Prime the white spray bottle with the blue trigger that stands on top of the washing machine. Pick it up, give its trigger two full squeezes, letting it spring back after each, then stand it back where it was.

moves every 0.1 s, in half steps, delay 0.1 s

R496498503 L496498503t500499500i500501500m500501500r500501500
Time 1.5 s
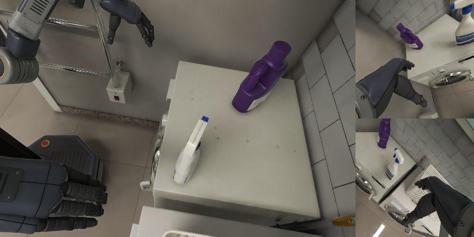C558 R461588268500600500600500505096t515488623i521606624m504606625r487607622l472604602e388584226 L473609382500600500400500495096t515512623i521394624m504394625r487393622l472396602e400608350

R497502505503502499500 L498498499498498499500t500491501i500509501m500509500r500509500l500507504
R500506509505504498500 L503498495495498497500t500494502i500503501m500502500r500507500l500505503
R504516515511506494500 L508496484487496494500t500475504i500513503m500509501r500508500l500507503
R508526526517510492500 L515494474481492489500t500496500i500504500m500505500r500504500
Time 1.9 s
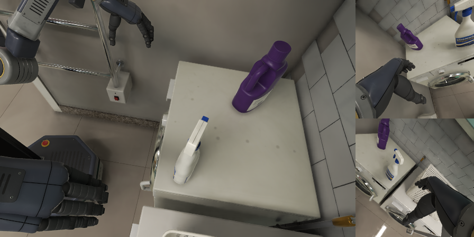C558 R462590269502600505600498502096t515488623i521606624m504606625r487607622l472604602e388587226 L474609380502600495400501493088t515502626i521401626m504399626r488401622l472402606e400608349

R512536532522514491500 L520492463476488486500t500500499m500504500
R515544534526516488500 L522492457472486485500m500502499
R517548534528518487500 L523492456470488484500t500491501i500504501m500504500
R520548534530518488500 L523492456470488484500t501472500i500514502m500509500
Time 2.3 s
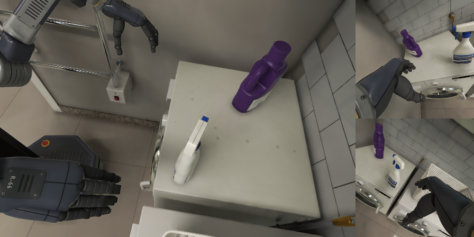C558 R466599277512597523599491489096t515488623i521606624m504606625r487607622l472604602e386601229 L480607370514596476402510483080t515500625i521405626m504405625r488404622l472404606e396608346

R520548532530518488500e480570524 L523492456470486484500t500494500i500504500m500502500
R522548528528518487500 L523492456470486484500t500512498i500495499m500497500l501502501
R523550526528518487500 L523494456471486482500e469502481
R526552525528518487500 L523494456471486482500i500494499l501501501e468506483
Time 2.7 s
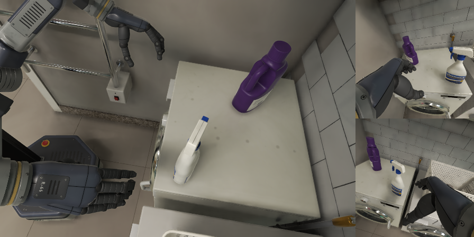C558 R472610284525587542595486472096t515488623i521606624m504606625r487607622l472604602e381617236 L486606359529586458406517470077t515498625i521407626m504406625r488404622l472405607e390609342

R527552522528516487500 L522494453470486484500
R528552520528516487500 L524494454470486484500t500501500l500499500
R530552516528518487500 L524494454470486484500l500499499
R533552515527518489500 L524494454470486484500
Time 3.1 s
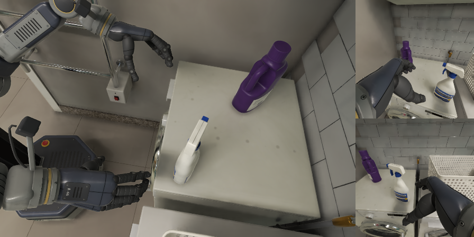C558 R480622288539573556589485457096t515488623i521606624m504606625r487607622l472604602e375633248 L493604347544570444413520455082t515502624i521405625m504405625r488404622l473405607e383611340

R533552514527518489500 L522494453470486484500
R535552510528518487500e475540557 L522494453470488484500l499497499
R535550505528518487500 L522496453471486482500
R537550502530518488500 L525496452471486482500
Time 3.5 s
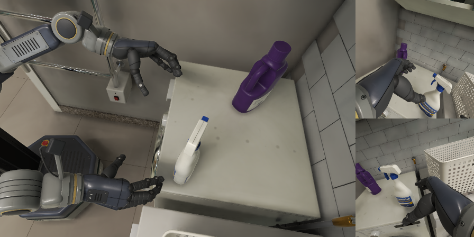C558 R489633291553556564581488443096t515488623i521606624m504606625r487607622l472604602e370642261 L499602336558549435420519442082t515502624i521405625m504405625r488404622l473405607e377612338

R537550502530518488500 L525496452470486484500e486478482
R538550500528518487500 L525494452470486484500
R537546497526518488500 L521494455472486485500
R532540497523516489500 L519494460476488486500
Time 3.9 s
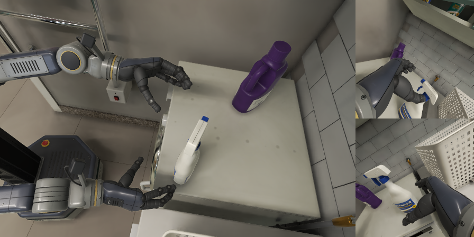C558 R498643290566536566572496431096t515488623i521606624m504606625r487607622l472604602e369646270 L506601325570527434429514431082t515502624i521405625m504405625r488404622l472403606e375607334

R523530498519512491500 L514494469481492489500
R514518498511508494500 L509496482488494492500
R504508500505504498500 L503496495
L500496500498500499500
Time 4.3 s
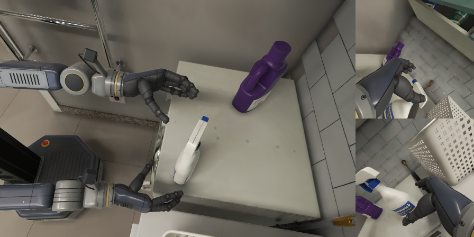C558 R502648290571526565567500426096t515488623i521606624m504606625r487607622l472604602e370647273 L508600320574516435433511426082t515502624i521405625m504405625r488404622l472403606e375601331

R497498501
hold
L496500503
hold
L496498503
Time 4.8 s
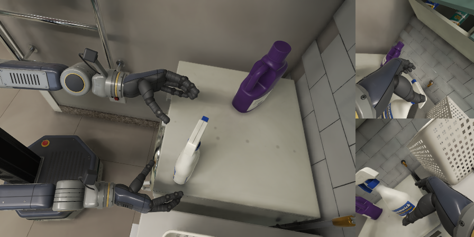C558 R502648290571526565567500426096t515488623i521606624m504606625r487607622l472604602e371647273 L509600320574516434433510427082t515502624i521405625m504405625r488404622l472403606e375601332

R496496503 L495496506
hold
hold
hold
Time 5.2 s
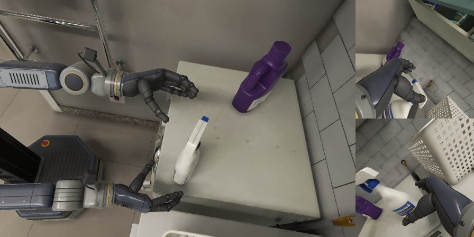C558 R502648290571526565567500426096t515488623i521606624m504606625r487607622l472604602e370647273 L508599320574516434433510427082t515502624i521405625m504405625r488404622l472403606e375601332

R508500511500498500500t500504501i500496501m500496500r500496500l500497502
R521504521500494500500m500495500r500495500
R536510532500490500500i500494501m500495500r500495500l500497502
R547514542500488500500t500505500i500496500m500495500r500495500l500496502
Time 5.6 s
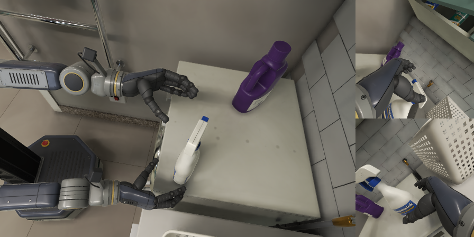C558 R506649293569526567570500428095t515492624i521602625m504602625r488602622l472602604e373646272 L508599320574516434433510427082t515502624i521405625m504405625r488404622l472403606e375601332

R551516546500486500500t500512502i500495501m500498500
R549516545500488500500t500503500i500499500m500498500r500498500l500498501
R537510533498490499500m500499500
R524506524498494499500 L495498502
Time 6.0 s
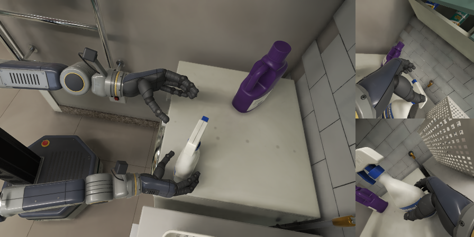C558 R518653303561526574577500436085t515498625i521597626m504599625r488599622l472598605e390637265 L508600320574516434433510427082t515502624i521405625m504405625r488404622l472403606e375601332

R510502511500498500500 L495498502
hold
hold
hold
Rt500505500i500497500m500496500r500496500l500498501
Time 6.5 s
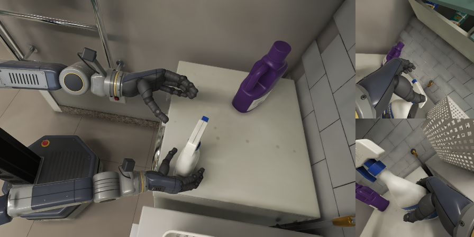C558 R519654305561526575578500437087t515496624i521598626m504598625r488598622l472598605e392636264 L508600320574516434433510427082t515502624i521405625m504405625r488404622l472403606e375601332

Rt500513500i500489500m500488500r500488500l501492503
Ri500489500m500488500r500488500l501491503
Rt500512500i500489500m500488500r500488500l500491503
Rt500512500i500489500m500488500r500488500l500488501
Rt500511500i500489500m500488500r500488500l500486500
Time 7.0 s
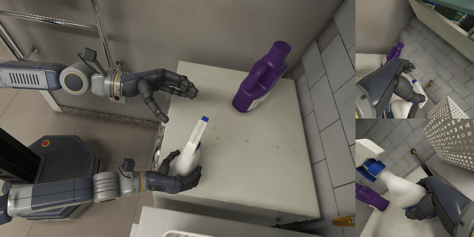C558 R519654305561526575578500437059t515510624i521584626m504584625r488584622l472588609e392636264 L508600320574516434433510427082t515502624i521405625m504405625r488404622l472403606e375601332

Rt500498500i500489500m500488500r500501500
Rt500508499i500498499m500499499r500499500l500501500
Rt501530494i500492498m500498498r500497499l500499500
Rt503548486i499484496m500494497r500494499l500498500
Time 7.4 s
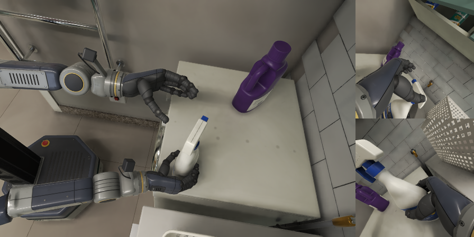C558 R519654305561526575578500437053t516509624i521577625m504578625r488581622l472580609e392636264 L508600320574516434433510427082t515502624i521405625m504405625r488404622l472403606e375601332

Rt504549484i499479495m500489497r500493499l500497500
Rt504549483i499475494m500485497l501496500
Ri500474494l501495500
R497496501m501485497r501493499
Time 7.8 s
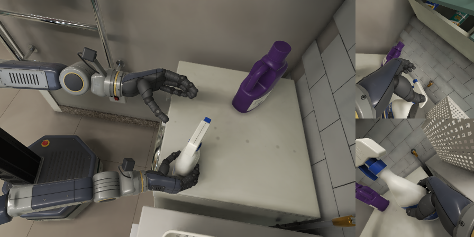C558 R519654305561526575578500437050t516513624i520578625m503579625r487580622l472579609e392636264 L508600320574516434433510427082t515502624i521405625m504405625r488404622l472403606e375601332

R496494503
R498482504501502498500
R497470505501506498500
R497446505501510498500t502550482
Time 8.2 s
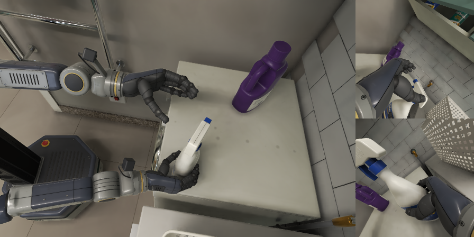C558 R519653305562526574577500436050t516513624i521577625m504578625r487579621l472578609e391639268 L508600320574516434433510427082t515502624i521405625m504405625r488404622l472403606e375601332

R494430504501514498500e491526562
R492424503501516498500
R494430499500516500500
R496448500500512500500
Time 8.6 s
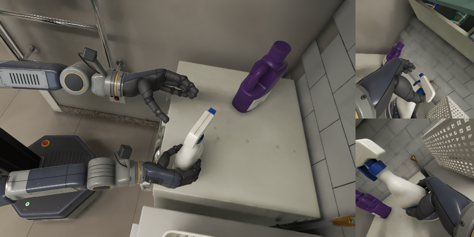C558 R519640305569526567570500428050t515513624i521577625m504578625r487579621l472579609e389643281 L508599320574516434433510427082t515502624i521405625m504405625r488404622l472403606e375602332

R497468501501508498500
R497480501
R497484501499502497500
hold
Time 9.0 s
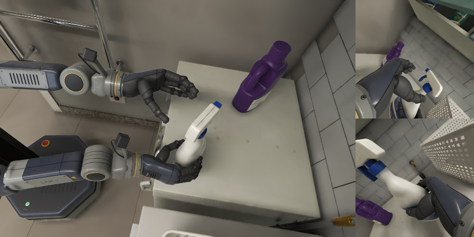C558 R519635305572526564566501425050t515513624i521577625m504578625r487579621l472579609e389644283 L508600320574516434433510427082t515502624i521405625m504405625r488404622l472403606e375601332

hold
hold
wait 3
R494492504
hold
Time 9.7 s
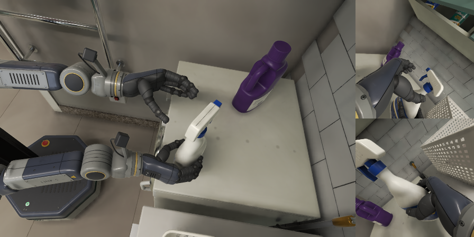C558 R519634305573526563566500425050t515513624i521577625m504578625r487579621l472579609e389644284 L508600320574516434433510427082t515502624i521405625m504405625r488404622l472403606e375601332

hold
hold
L504500497t500496501i500502501m500501500r500504500l500503501
L512502488500498500500t501481501i500510501m500505500
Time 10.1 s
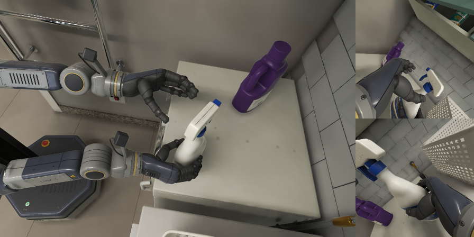C558 R519634305573526563566500425050t515513624i521577625m504578625r487579621l472579609e389644284 L509600320574516434433510427081t515501625i521405626m504405625r488405622l472404607e375601332

L524504478t500496500i500502500m500501500
L531506468t501481499i500510500m500505499
L536506466t499508499i500497499m500500499l500501501
L533504467500498500500m499500500
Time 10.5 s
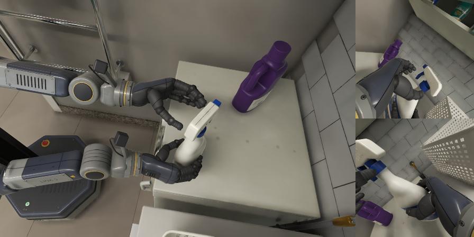C558 R519634305573526563566500425050t515513624i521577625m504578625r487579621l472579609e389644284 L516602313574516435433510426060t516486625i521413626m504410625r488408622l472406607e383590332

L524502476m500498500l501500500
L513498486m500499501l500499500
L504498495
Ri500476494l502496500
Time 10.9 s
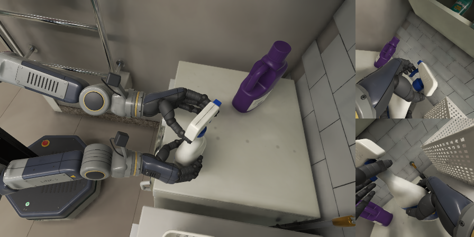C558 R519634305573526563566500425050t515513624i521577625m504578625r487579621l472579609e389644284 L521602308575516436434510426075t514498625i521408625m504408625r488408622l472406608e390584334

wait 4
L496496505
hold
L494496504
hold
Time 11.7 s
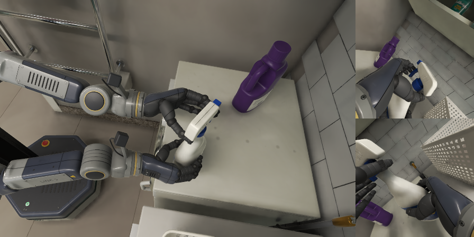C558 R519634305573526563566500425050t515513624i521577625m504578625r487579621l472579609e389644284 L521602309575516436434510426075t514498625i521408625m504408626r488408622l472407608e389584334

hold
Lt501497500i500505500m500504500r500504500l500504501
L494498504t501489500i500512500m500512500r500512500l500512501
Li500512500r500512500l500513501
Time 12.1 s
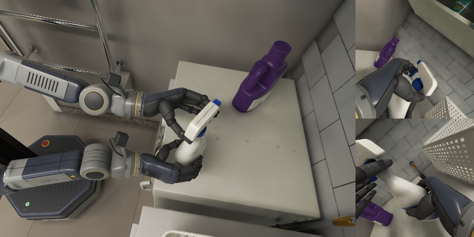C558 R519634305573526563566500425050t515513624i521577625m504578625r487579621l472579609e389644284 L521602309575516436434510426067t515495625i521413625m504412626r488412622l473413610e389584334

Lt500489500m500512500r500512500
L493498501t500503500i500498500m500509500r500512500l500509499
Lt501484499i499509500m500504499r500502500l500499500
L494498499t502464493i499518498m500507497l500498500
